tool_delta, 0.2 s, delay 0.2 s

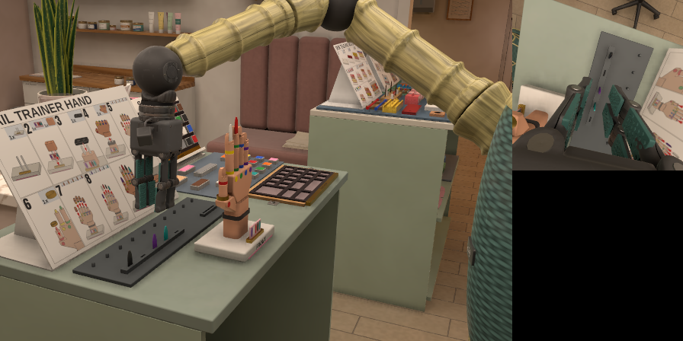R -178 362 953, -4 99 -11, -92 1 39, 28. Camera 481, 1 30 95, 100 -2 0

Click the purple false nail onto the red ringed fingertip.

R504511544500497500500
